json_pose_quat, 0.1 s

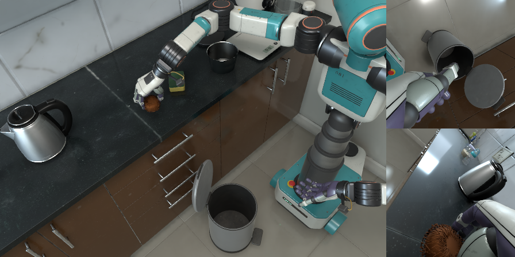R 571 -484 953, 0 -15 -99, 95 -30 5, 43, tips 15 15 122, 21 75 123, 4 72 123, -12 67 120, -28 69 108. L 341 53 760, 25 -97 3, -1 3 100, 0, tips 64 -96 80, 23 -88 109, 5 -93 116, -14 -87 111, -33 -77 96. Camera 922 263 1760, -37 -52 -77, -75 65 -8
{"right": {"position": [0.571, -0.484, 0.953], "rotation": [0.061, 0.807, 0.586, -0.042], "gripper": 0.043, "thumb": [0.015, 0.015, 0.122], "index": [0.021, 0.075, 0.123], "middle": [0.004, 0.072, 0.123], "ring": [-0.012, 0.067, 0.120], "little": [-0.028, 0.069, 0.108]}, "left": {"position": [0.341, 0.053, 0.760], "rotation": [0.713, 0.690, 0.087, 0.091], "gripper": 0.000, "thumb": [0.064, -0.096, 0.080], "index": [0.023, -0.088, 0.109], "middle": [0.005, -0.093, 0.116], "ring": [-0.014, -0.087, 0.111], "little": [-0.033, -0.077, 0.096]}}

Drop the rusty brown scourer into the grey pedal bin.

{"right": {"position": [0.567, -0.472, 0.952], "rotation": [0.065, 0.809, 0.583, -0.042], "gripper": 0.029, "thumb": [0.015, 0.022, 0.121], "index": [0.021, 0.070, 0.122], "middle": [0.004, 0.070, 0.122], "little": [-0.027, 0.069, 0.108]}, "left": {"thumb": [0.065, -0.095, 0.080], "middle": [0.004, -0.093, 0.116], "ring": [-0.014, -0.088, 0.111]}}
